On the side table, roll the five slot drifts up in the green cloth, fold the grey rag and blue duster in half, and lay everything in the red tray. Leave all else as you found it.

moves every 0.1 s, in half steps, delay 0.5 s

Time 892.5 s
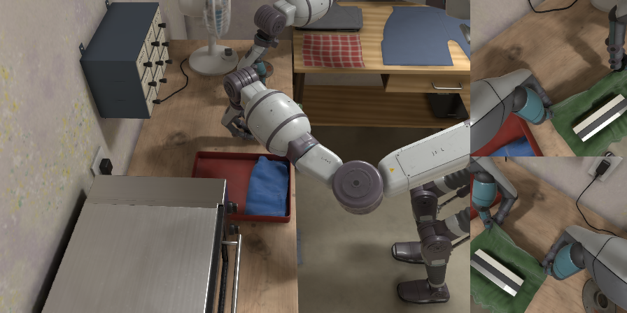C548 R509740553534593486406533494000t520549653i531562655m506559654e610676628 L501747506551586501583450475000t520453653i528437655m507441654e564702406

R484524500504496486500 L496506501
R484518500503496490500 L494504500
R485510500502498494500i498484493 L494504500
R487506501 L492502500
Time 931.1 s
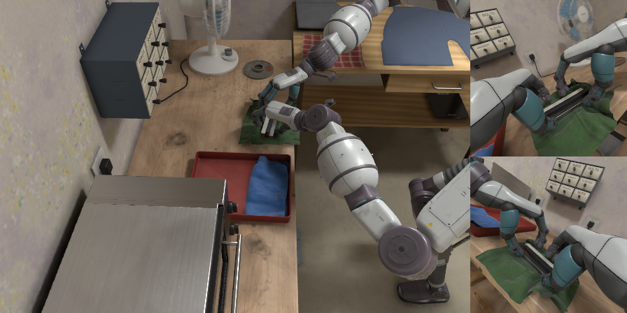C548 R523749534465589469412458477044t522526653i530590655m506591655e642692641 L518748516471589537582543461044t521474653i530410654m506410654e591725375

R506500508
R504500507
R502498507
R501494502
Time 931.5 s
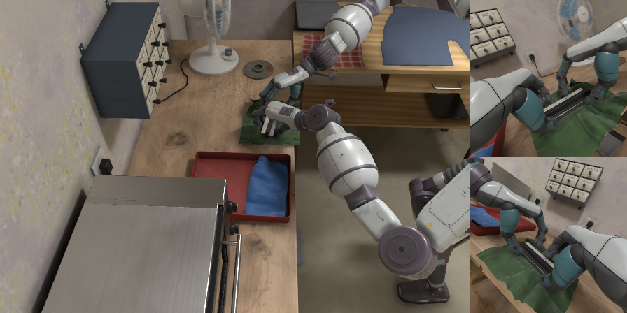C548 R524749536465589469412458477044t521526653i530590655m506591655e643692642 L518748516471589537582543461044t521474653i530410654m506410654e591725375

R502492501
R500490500
R500490500
R500492500
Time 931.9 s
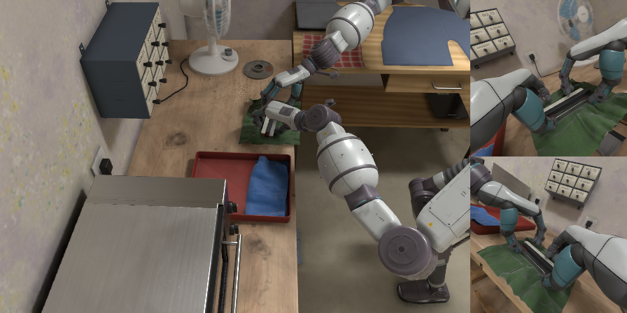C548 R525749537465589469412458477044t521526653i530590655m506591655e645691643 L518748516471589537582543461044t521474653i530410654m506410654e591725375

R502494501
hold
hold
hold
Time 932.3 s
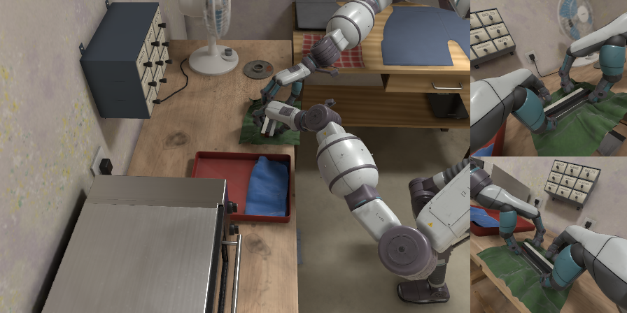C548 R525747537465589469412458477044t521526653i530590655m506591655e645690643 L518748516471589537582543461044t521474653i530410654m506410654e591725375

R498502491
R496500482 L501500498
R494500478500498500500 L501500498501498498500
R493500479 L499500496
R495502480
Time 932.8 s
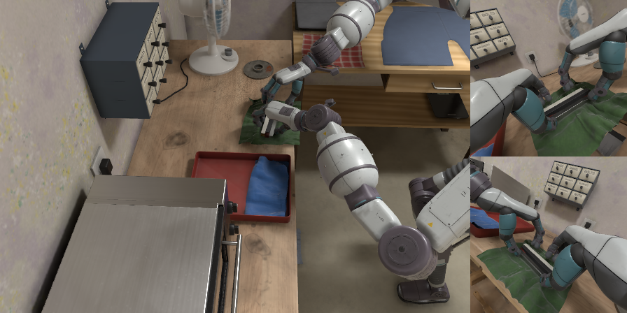C548 R525746537465589469412458477044t521526653i530590655m506591655e645689643 L518748516471589537582543461044t521474653i530410654m506410654e591725375

R495502482 L501500498
R495504486e487502494
R495506495
R496508499
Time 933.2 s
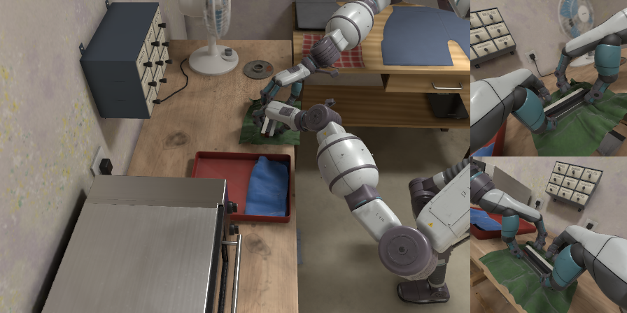C548 R524746533466589469412458476044t521526653i530590655m506591655e642691641 L518748516472589537582542462044t521474653i530410654m506410654e591725375

R496508499
R496504499
R494502500
R494500500
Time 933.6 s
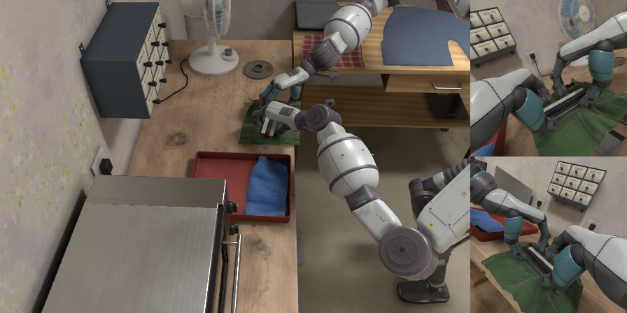C548 R523747530466589469412458476044t521526653i530590655m506591655e640692640 L518748516472589536582542462044t521474653i530410654m506410654e591725375

R494500500
R494500500
R494500500
hold
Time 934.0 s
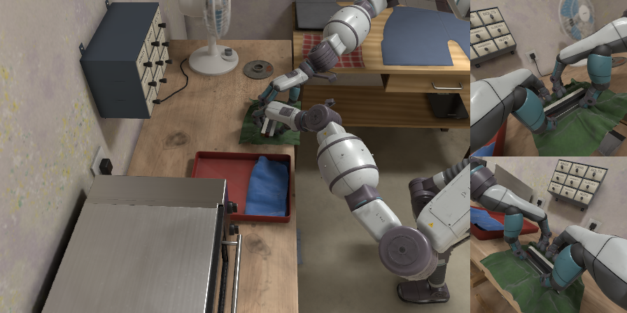C548 R522748530466589469412458477044t521526653i530590655m506591655e639693640 L518748516472589536582542462044t521474653i530410654m506410654e591725375

R498500499
hold
hold
R496500501 L498500499
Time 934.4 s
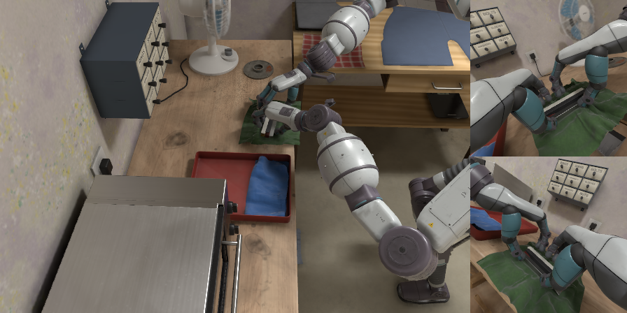C548 R521748531466589469412458477044t521526653i530590655m506591655e638693639 L518748516472589536582542462044t521474653i530410654m506410654e591725375

R494500500
R494500500 L496500499
R494502500
R494500500 L498498499
R494500500 L498500501
R494500500 L496500501
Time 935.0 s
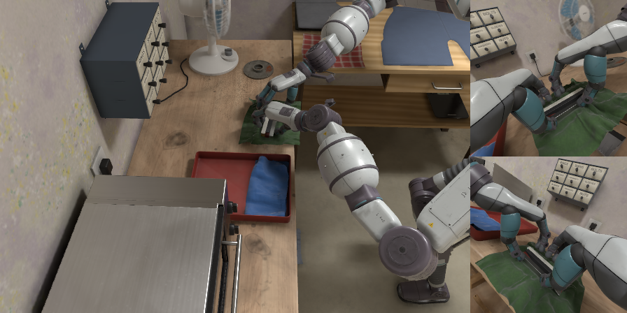C548 R520748531466589469412458477044t521525653i530590655m506591655e638693639 L518748516472589536582542462044t521474653i530410654m506410654e591725375

R494502500t500501500
R492500500 L498500499
R494500500 L498500499499502502500
R496500501
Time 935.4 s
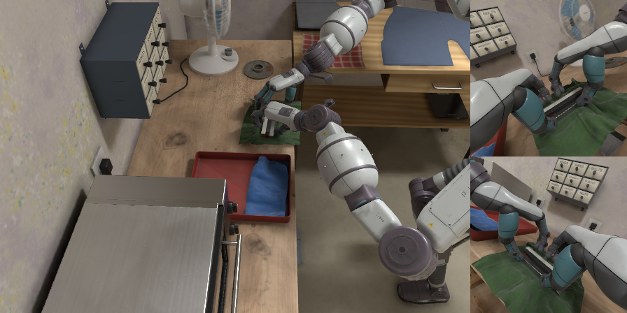C548 R519748531466589469412458476044t521525653i530590655m506591655e637693639 L517748516472589536582542462044t521474653i530410654m506410654e591725375

L498500499500500500500
hold
hold
hold
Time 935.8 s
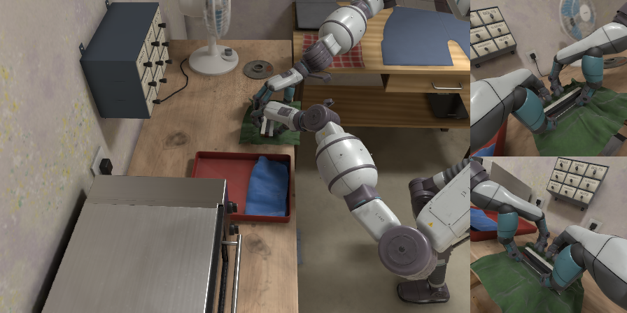C548 R518748531466589469412458476044t521526653i530590655m506591655e636693638 L517748516472589536582542462044t521474653i530410654m506410654e591724375

R504496501 L504494501
R506488502 L508486500
R504482507503502497500 L502480499497498497500
R499478512504504493500 L495478495494496492500
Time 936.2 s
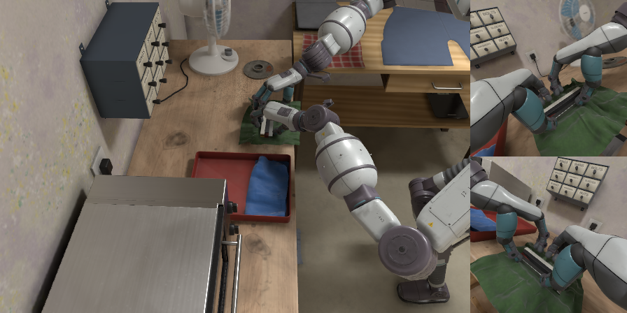C548 R517748531466589469412458477044t522526653i530590655m506591655e636693638 L516748516471589536582542461044t521474653i530410654m506410654e590724375

R489478518506508485500 L484478491492494483500e462462508
R481480524508510477500 L478478490488490476500
R476478527509510474500 L472476488486488474500
R476478529510510472500e458452493 L470478488485490473500
R474482528510508472500e456456488 L466484487485492473500
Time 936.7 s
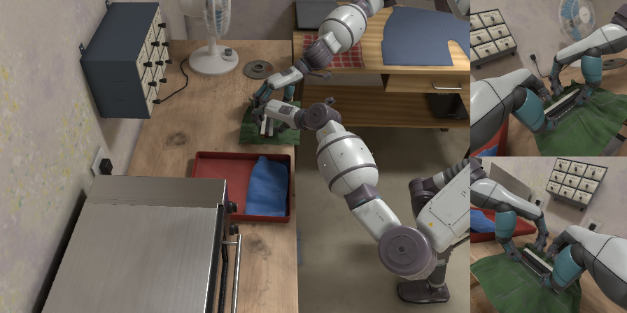C548 R518745532467590471412459477044t522526653i530590655m506591655e636690639 L517745515472590535583541462044t521474653i530410654m506410654e588722375

R473486524508506471500e457464484 L466486487487494472500
R471492521508504471500e454472479 L466492487489496472500
R469496523508504471500e452476477 L464494488489496470500
R468498520506504471500 L464496488489496470500
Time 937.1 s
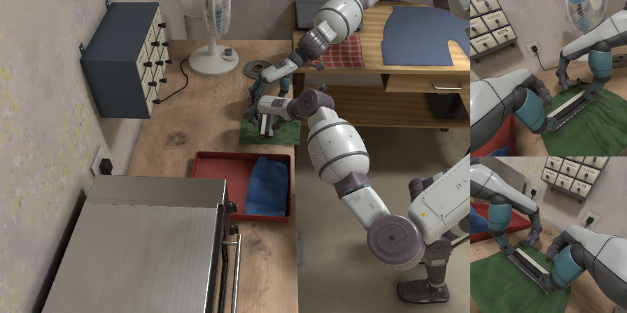C548 R515741537480595477405475481043t522526653i530590655m506591655e629682639 L513741513486596526591523465044t521474653i530410654m506410654e579714380

R468496520506504471500 L464494488489496472500
R472498517505504474500 L470496490490498475500
R477498515505504481500 L474496491493498479500
R484498512504502485500 L481498493495498486500
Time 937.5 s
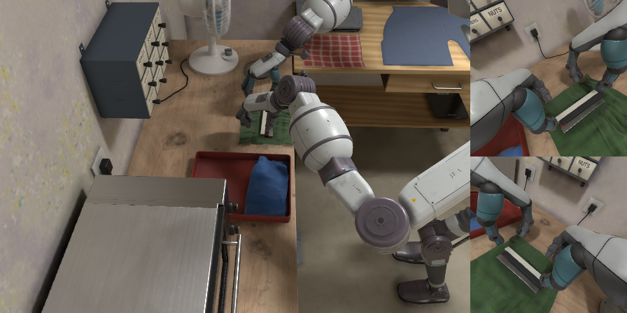C548 R510739542500599483401497484043t522526653i530590655m506591655e619675635 L507739510505599516595501467044t521474653i530410654m506410654e572706386

R488496507503502488500 L487498494496498491500
L494498498497500495500
R498500499
hold
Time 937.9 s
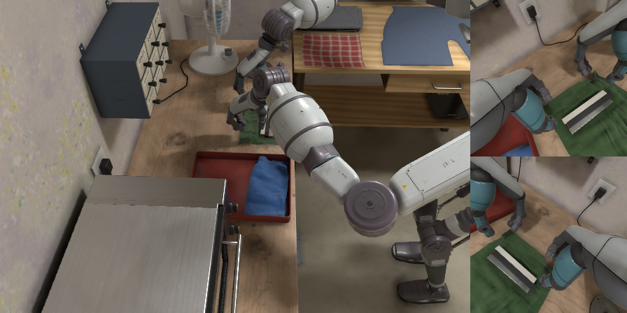C548 R505738547519597486402517487043t522526653i530590655m506591655e610673629 L501738507525596509593479470044t521474653i530410654m506410654e567701393

hold
R499504502t500501500i500497500m500498500
R501508502501500502500t500505500i500494500m500495500
R501512502501500504500i500494500m500495500
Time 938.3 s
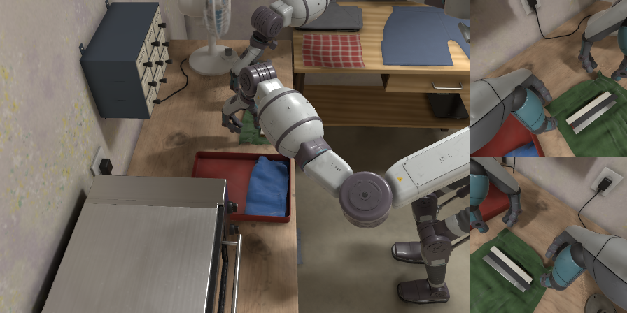C548 R503738548526596487404524489043t522526653i530590655m506591655e608672627 L499738506531595507592472471044t521474653i530410654m506410654e565699396

R503516503499498504500t500504500m500495500
R503520503498498506500i500497500m500499500
R503522503498500508500t500508498i500494498m500497499
R503522503500500506500t500502500i500500499m500499500
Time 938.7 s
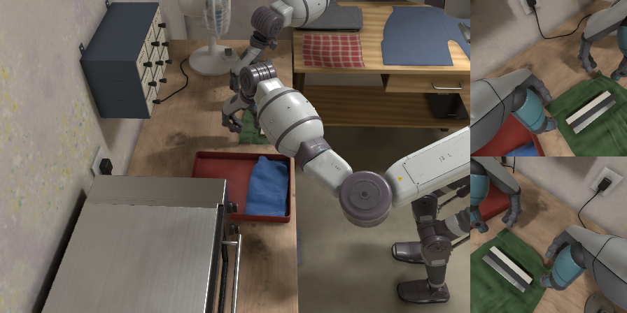C548 R503738548525596487404524489042t522527653i530588655m506589655e608673627 L499738506530595507592473471044t521474653i530410654m506410654e565699396

R503524505501500504500i500502500e507504504
R501524502e504504501
R499524502e502506501
R500522500
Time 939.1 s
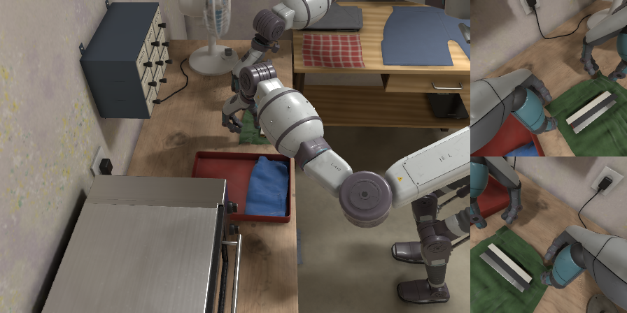C548 R504742549521597487403520488032t522531653i530583655m506585655e610675629 L499738506530595507592473471044t521474653i530410654m506410654e565699396

R500518500
R500512500
R500510500
hold
